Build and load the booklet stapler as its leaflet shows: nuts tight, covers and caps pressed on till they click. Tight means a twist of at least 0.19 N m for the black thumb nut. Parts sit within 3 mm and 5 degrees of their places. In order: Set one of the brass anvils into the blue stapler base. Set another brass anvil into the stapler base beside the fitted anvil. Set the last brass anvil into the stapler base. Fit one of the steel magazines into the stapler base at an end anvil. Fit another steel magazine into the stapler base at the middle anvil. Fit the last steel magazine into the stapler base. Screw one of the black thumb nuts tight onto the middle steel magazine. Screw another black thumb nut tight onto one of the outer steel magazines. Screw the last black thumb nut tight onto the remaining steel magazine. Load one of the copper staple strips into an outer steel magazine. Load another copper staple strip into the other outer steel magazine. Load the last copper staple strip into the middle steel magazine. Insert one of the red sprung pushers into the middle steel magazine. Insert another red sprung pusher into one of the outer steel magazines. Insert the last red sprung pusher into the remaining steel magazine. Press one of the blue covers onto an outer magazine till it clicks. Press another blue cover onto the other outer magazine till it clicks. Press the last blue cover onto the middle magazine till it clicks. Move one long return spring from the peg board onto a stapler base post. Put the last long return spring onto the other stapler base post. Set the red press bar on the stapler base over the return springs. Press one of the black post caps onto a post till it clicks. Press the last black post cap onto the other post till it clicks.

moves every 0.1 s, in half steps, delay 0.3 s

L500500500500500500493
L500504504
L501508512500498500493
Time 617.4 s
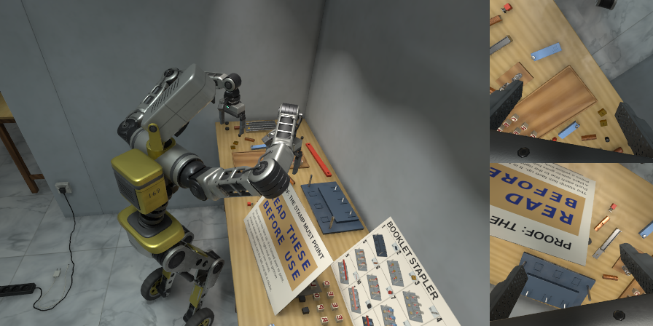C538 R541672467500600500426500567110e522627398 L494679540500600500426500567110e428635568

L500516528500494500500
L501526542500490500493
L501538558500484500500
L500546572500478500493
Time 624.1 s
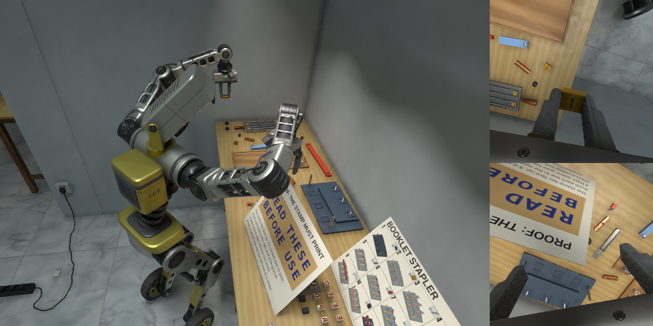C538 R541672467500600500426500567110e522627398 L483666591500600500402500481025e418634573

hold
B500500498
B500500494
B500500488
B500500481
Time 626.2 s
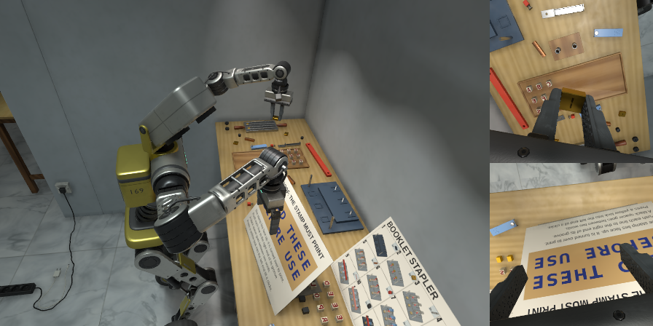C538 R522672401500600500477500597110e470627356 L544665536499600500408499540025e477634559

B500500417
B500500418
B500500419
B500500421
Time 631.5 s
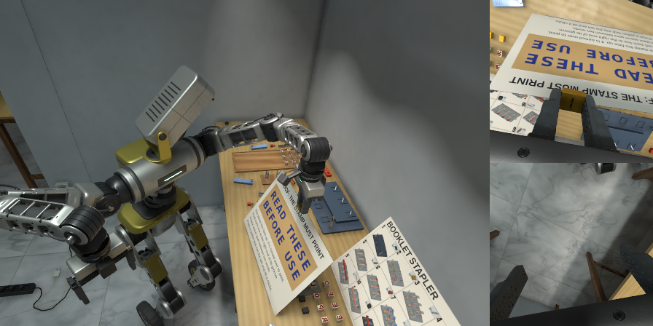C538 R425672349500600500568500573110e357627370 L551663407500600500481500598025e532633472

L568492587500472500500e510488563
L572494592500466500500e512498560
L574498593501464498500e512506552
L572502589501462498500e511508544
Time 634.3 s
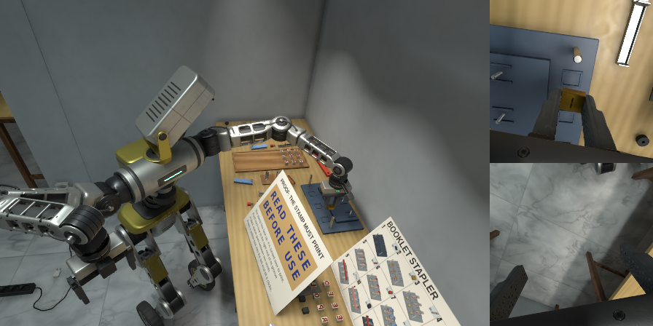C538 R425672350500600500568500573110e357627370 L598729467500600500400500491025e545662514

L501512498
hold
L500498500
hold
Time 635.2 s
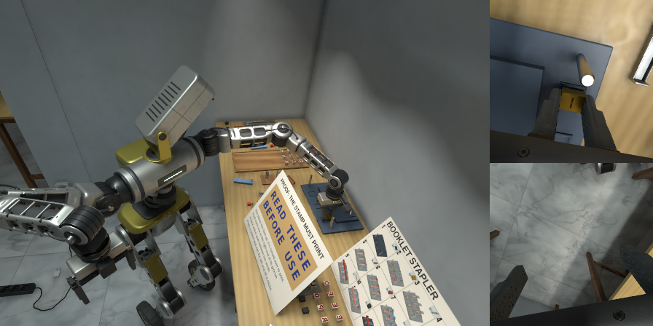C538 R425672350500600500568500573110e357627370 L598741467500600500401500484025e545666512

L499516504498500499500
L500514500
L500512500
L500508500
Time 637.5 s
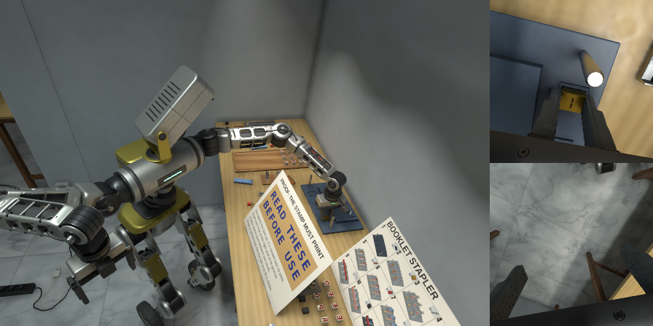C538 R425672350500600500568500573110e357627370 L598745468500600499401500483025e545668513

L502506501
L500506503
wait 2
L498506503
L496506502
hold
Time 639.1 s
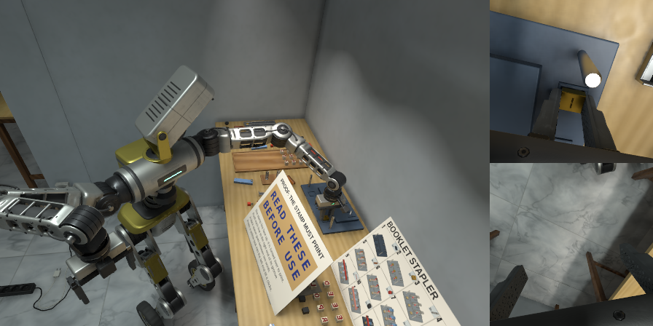C538 R425672350500600500568500573110e357627370 L598745468500600500402500483025e545668513

hold
hold
hold
L501506498
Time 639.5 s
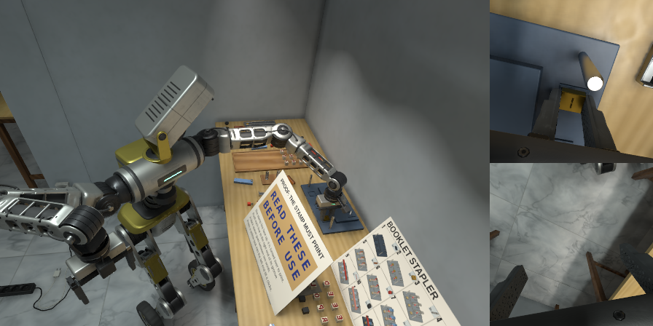C538 R425672350500600500568500573110e357627370 L598745468500600499401500483025e545668512

L500506497
hold
hold
L496506499
L493506503
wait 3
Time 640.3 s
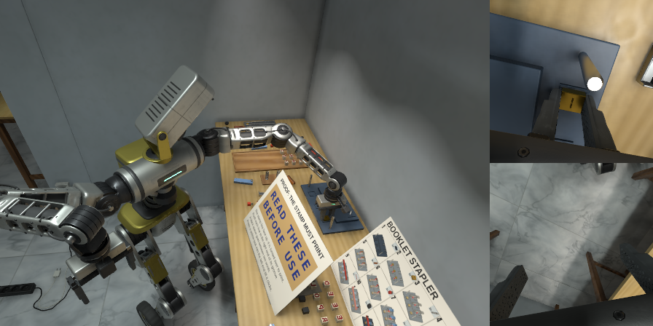C538 R425672350500600500568500573110e357627370 L598745468501600500401501483025e545668513

L499506504
L501506508
hold
hold
hold
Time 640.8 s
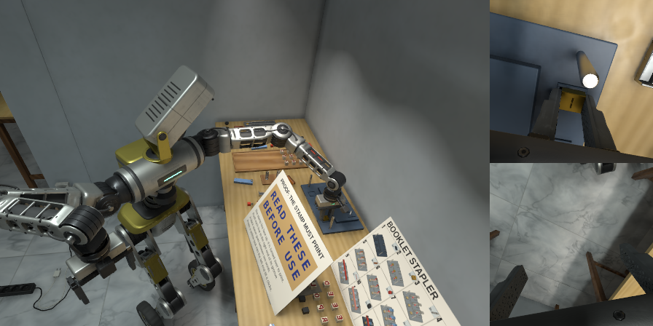C538 R425672349500600500568500573110e357627370 L597745468501600499401500483025e545668513

L505506503
L509506501
hold
hold
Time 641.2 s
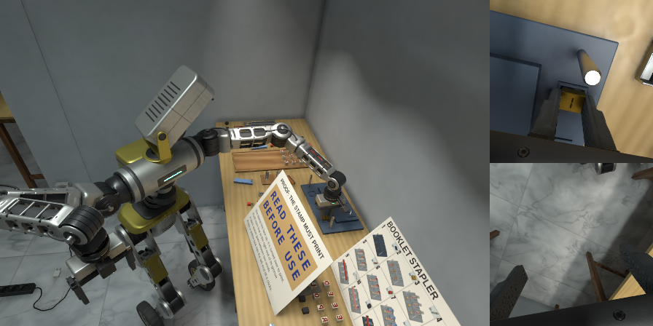C538 R425672349500600500568500573110e357627370 L597745468500600499401500483025e545668513

hold
L498496499
L497488498
L497488498
hold
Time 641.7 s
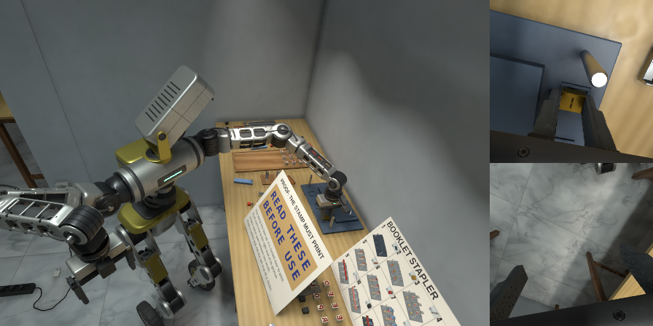C538 R425672350500600500568500573110e357627370 L598745469500600499402500483025e545668513

hold
hold
L499498519
L495498538
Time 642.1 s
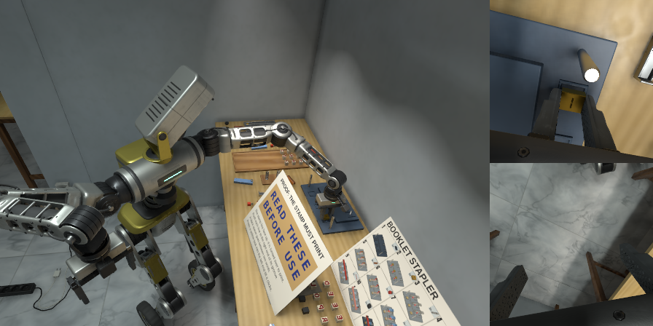C538 R425672349500600500568500573110e357627370 L598744468500600499401500483025e545668514

L492500546e489490536
L495502543e490492532
L497506525
L499512509
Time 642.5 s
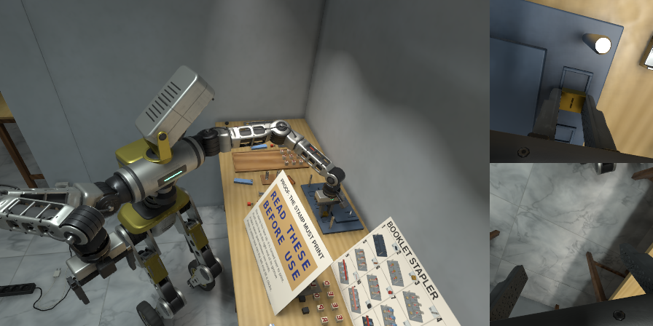C538 R425672350500600500568500573110e357627370 L597744474501600499402500483025e544667517

L500512500
L501508498
L500506500
hold
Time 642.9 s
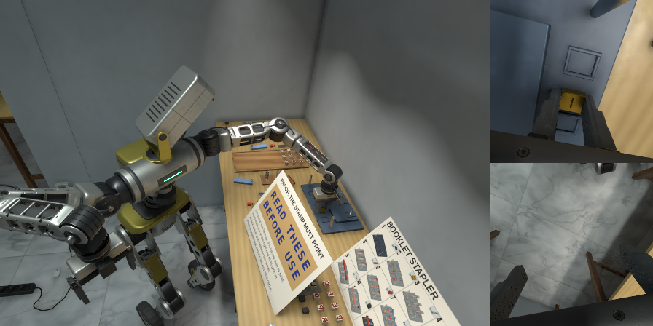C538 R425672350500600500568500573110e357627370 L596745478500600499402500483025e543667522

hold
L500502500500500500511
L500500500
hold
hold
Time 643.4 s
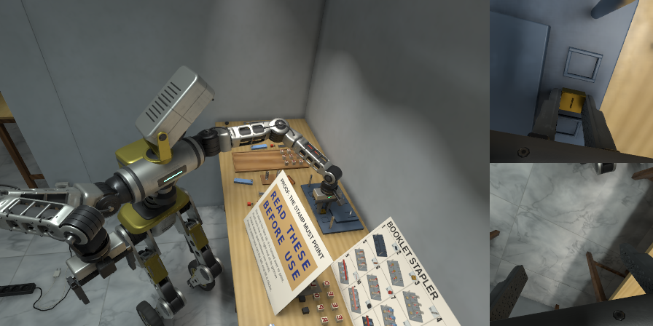C538 R425672349500600500568500573110e357627370 L597746478501600499401500483025e543667521

L500498500
L500492500
L500492500
L500496500
hold
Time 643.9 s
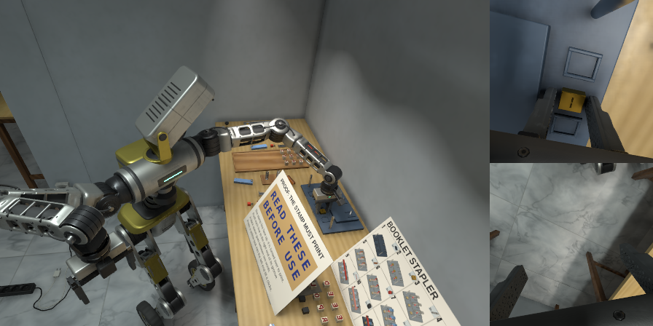C538 R425672350500600500568500573110e357627370 L596746478501600499401500483036e543667521

hold
L500500500500500500493
hold
L500500500500500500493
hold
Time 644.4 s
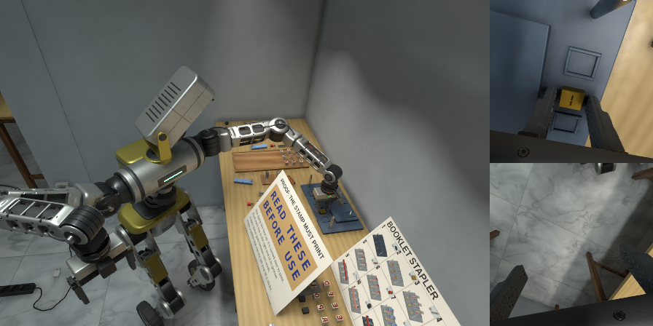C538 R425672350500600500568500573110e357627370 L596745478501600499401500483036e543667522

L500500500500500500493
hold
hold
hold
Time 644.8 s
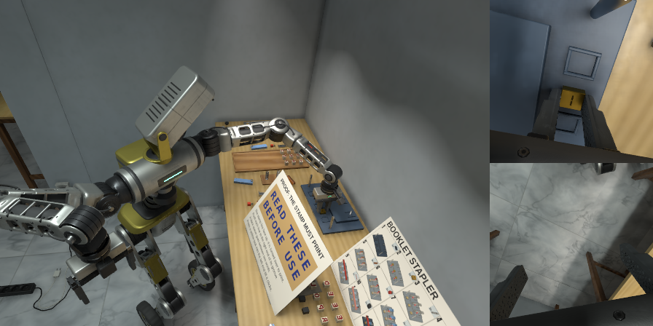C538 R425672350500600500568500573110e357627370 L596745478500600499401500483025e543667522

L500492500
L500482497
L501478491
L503480482
L504486466
L505492457
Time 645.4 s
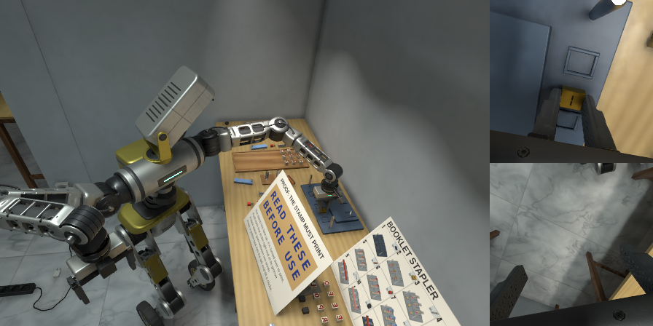C538 R425672350500600500568500573110e357627370 L596743478501600499401500483025e543666522

L504498463
L504500476
L502500490
hold
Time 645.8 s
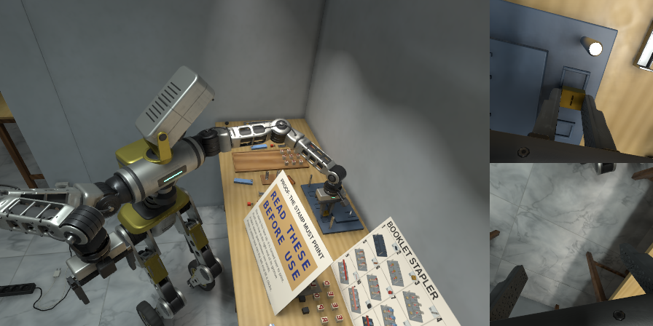C538 R425672349500600500568500573110e357627370 L597740471500600499401500483025e544666517

hold
hold
L500508500
L500518500
L500518500
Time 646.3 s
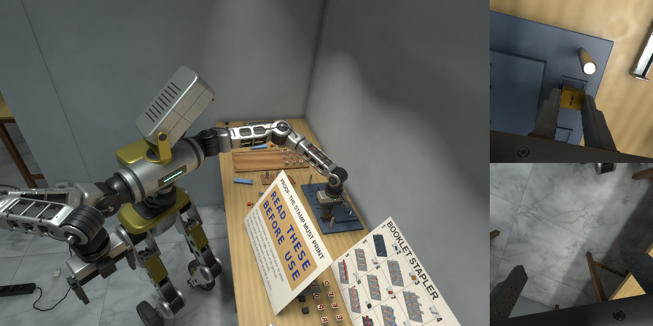C538 R425672350500600500568500573110e357627370 L598740468500600499402500483025e545666514

L500514500
L500512500
L500512500
hold
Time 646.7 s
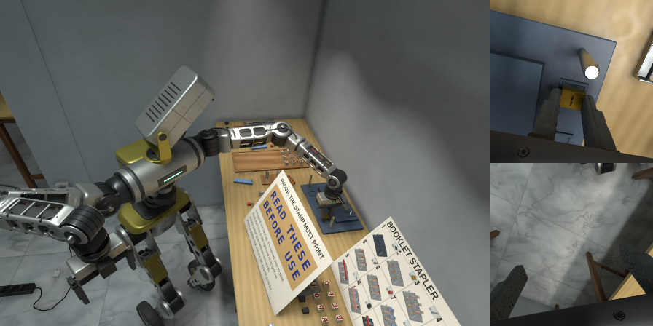C538 R425672349500600500568500573110e357627370 L598743469500600499401500483025e545667514

hold
L500502500500500500510
hold
hold
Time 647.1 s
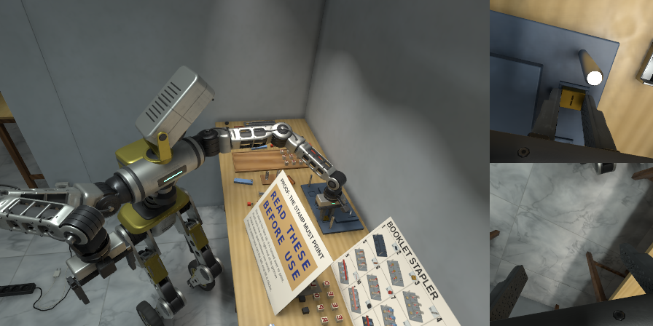C538 R425672350500600500568500573110e357627370 L598745469500600499401500483025e545668513

hold
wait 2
E493499
E473498
E442497
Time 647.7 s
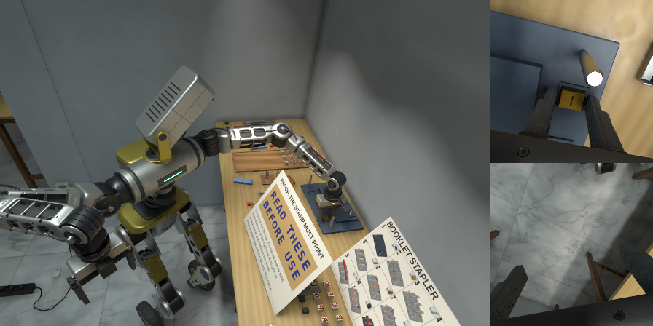C538 R425672350500600500568500573110e357627370 L598745468500600499401500483035e545668513

E409495
E381493
E362492
E353491
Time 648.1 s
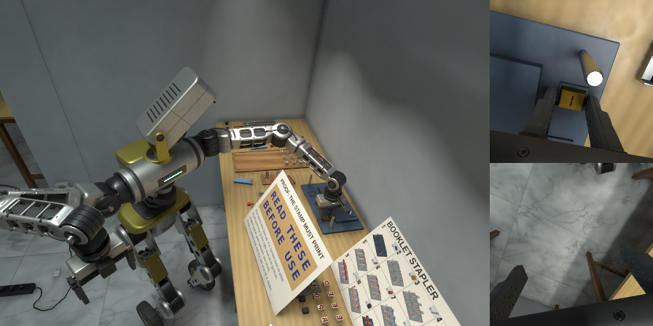C538 R425672350500600500568500573110e357627370 L598745468500600499401500483035e545668513

E356492
E370493
E395494
E428496
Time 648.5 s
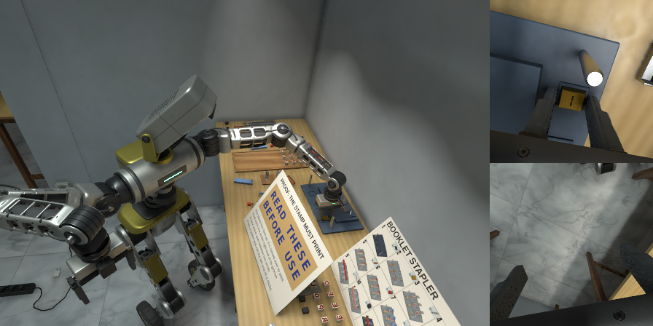C538 R425672350500600500568500573110e357627370 L598745468500600499401500483035e545668513

hold
hold
hold
hold
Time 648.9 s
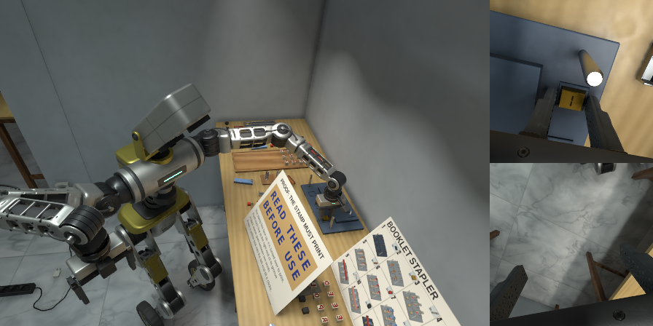C538 R425672349500600500568500573110e357627370 L598745468501600499401500483035e545668513

hold
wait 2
L500490500
L500478500
L500460500
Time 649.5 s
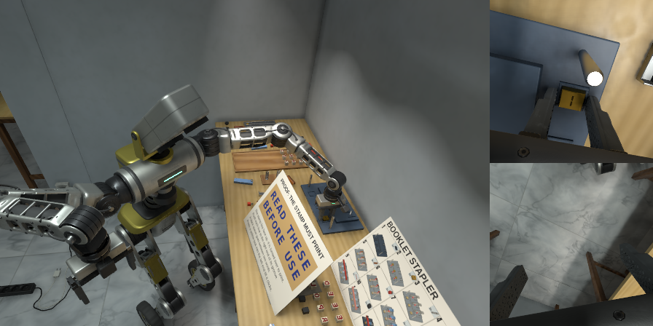C538 R425672350500600500568500573110e357627370 L598745469500600499401500483035e545668513

L497444500e497474509
L496424501e493464515
L491410501
L487402502
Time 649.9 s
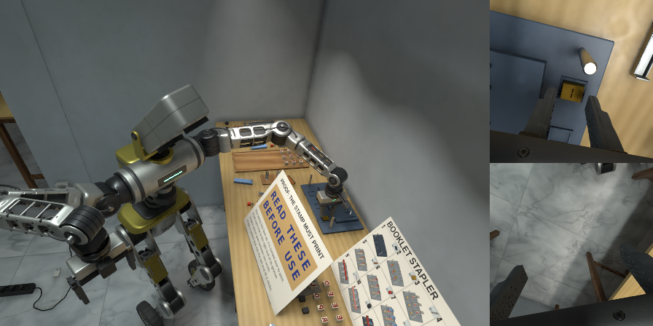C538 R425672350500600500568500573110e357627370 L598739468501600499401501483035e545666514

L486400505
L486400505
L485400503
L482402503e491466504
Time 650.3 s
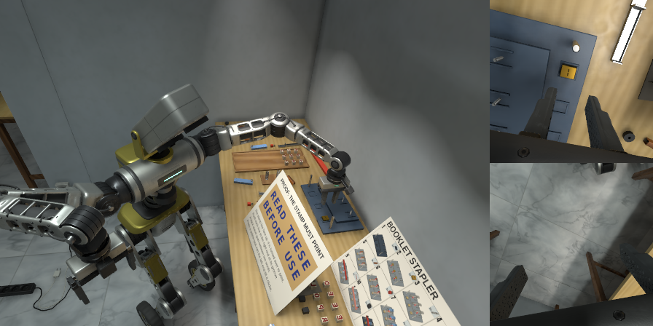C538 R425672350500600500568500573110e357627370 L596718469501600499401501483035e543659518

L481402504e492462499
L481400504
L481400504
L481402504
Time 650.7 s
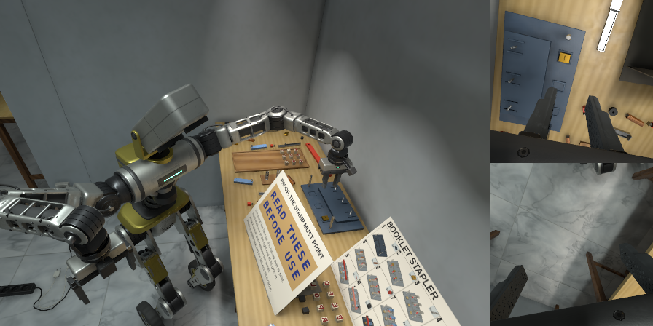C538 R425672350500600500568500573110e357627370 L592696470501600499401501483035e541652521

L483406504
L485418503
L487434502e488462486
L491456501e486464490
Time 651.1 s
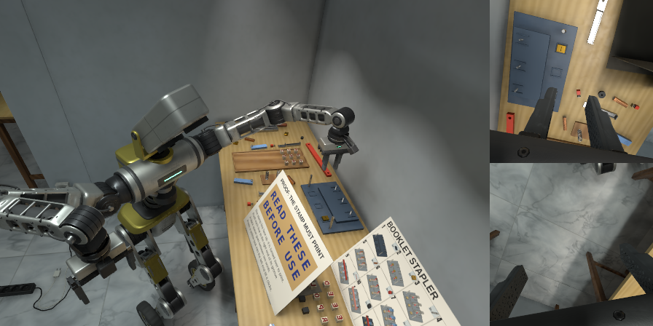C538 R425672350500600500568500573110e357627370 L588674471501600499402500483035e539645519

L494472502e491478494
L498488501e497492495
hold
hold
